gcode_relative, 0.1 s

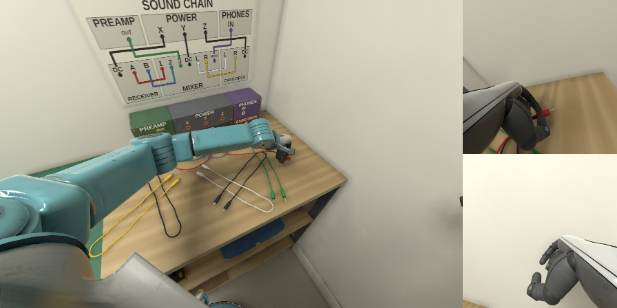R 524 -275 241, 67 47 -58, 71 -63 31, 11, tips 18 29 106, 18 65 107, 6 44 74. L 644 67 42, 8 -30 -95, -99 5 -10, 0, tips 17 -35 106, 19 -56 108, 7 -45 63. Base. Head 28 45. Camera 152 38 513, 62 33 -71, 47 -88 0

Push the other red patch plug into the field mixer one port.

T1 G91 G1 X0.0 Y0.0 Z0.0 A0.0 B0.0 C0.0 S11.4
T2 G91 G1 X-3.2 Y7.0 Z0.9 A4.0 B-0.3 C-3.2 S0.0
